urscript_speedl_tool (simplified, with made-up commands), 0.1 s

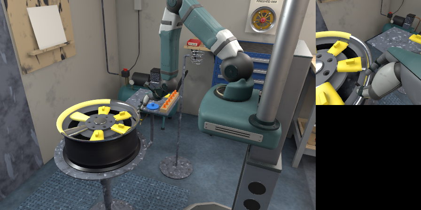R -84 590 1072, -58 79 -21, -12 17 98, 18, tips 15 23 125, 15 69 125, 7 44 75. Base. Camera 698, 1 46 89, 100 -2 0

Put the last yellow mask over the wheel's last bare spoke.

speedl(in_tool([-0.036, 0.157, -0.106, -0.24, 0.05, 0.21]), a=5)
rq_move(217)
set_thumb([-0.006, 0.036, -0.005])
set_index([0.005, -0.026, -0.004])
set_middle([0.000, 0.000, -0.010])
set_base([0.000, 0.000, 0.00])
